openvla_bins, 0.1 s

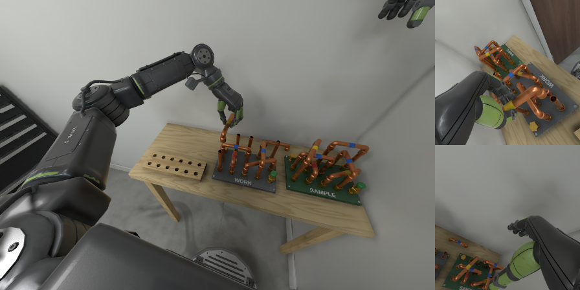R 341 -243 270, 0 68 73, 36 -69 63, 96, tips 15 -12 123, 21 106 124, 4 106 125, -13 107 122, -28 104 102. L 42 -84 538, 0 67 74, -93 -28 25, 11, tips 16 -33 125, 24 -59 125, 6 -58 126, -10 -42 56, -22 -42 51. Base. Camera 557, 0 -68 -74

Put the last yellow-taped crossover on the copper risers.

128 128 128 128 128 128 255 128 128 128 128 128 128 128 128 128 128 128 128 128 128 128 129 132 127 128 138 138 0 128 128 128 128 128 128 128 128 128 128 128 128 128 128 128 128 128 128
